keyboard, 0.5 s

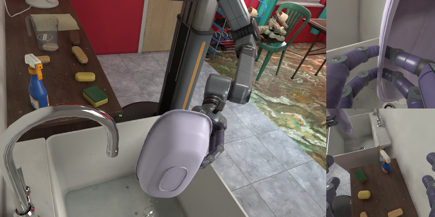R -401 184 976, 21 61 -77, -97 5 -22, 151, tips 22 -87 176, 22 87 176, -22 87 176, -22 -87 176. L 179 505 405, -28 31 -91, -96 -15 24, 0, tips 22 8 175, 22 -8 175, -22 -8 175, -22 8 175. Camera 699, 12 64 76, 98 -18 0

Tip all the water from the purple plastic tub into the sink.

L> d1 f2 k8 e1 l3
